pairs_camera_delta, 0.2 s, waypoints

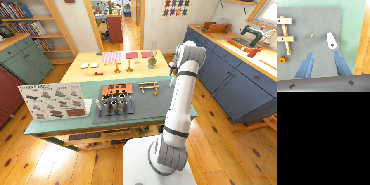R 325 -176 888, 0 66 75, 98 -15 13, 42. Base. Head -7 49. Camera 739, 0 -66 -75

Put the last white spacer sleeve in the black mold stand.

position x=+22 y=+12 z=+30 rotation rx=+0.2 ry=+0.2 rz=-0.2 | base forward=+0 left=+0 turn_left=+0.0 | head pan=+0.1 tilt=+0.0
